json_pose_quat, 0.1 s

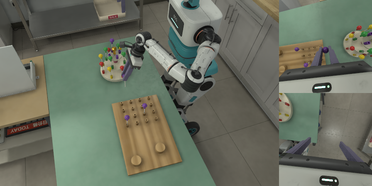R 370 -420 232, 0 0 -100, 0 -100 0, 128. L 508 206 200, 40 -2 -92, -5 -100 0, 25. Base. Camera 676 1048 1148, -18 -59 -79, -96 29 0
{"right": {"position": [0.370, -0.420, 0.232], "rotation": [0.000, 1.000, 0.000, 0.000], "gripper": 0.128}, "left": {"position": [0.508, 0.206, 0.200], "rotation": [0.006, 0.978, -0.026, 0.205], "gripper": 0.025}, "base": [0.000, 0.000, 0.000]}

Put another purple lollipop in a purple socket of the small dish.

{"left": {"position": [0.516, 0.158, 0.219], "rotation": [0.019, 0.975, -0.095, 0.200], "gripper": 0.019}}
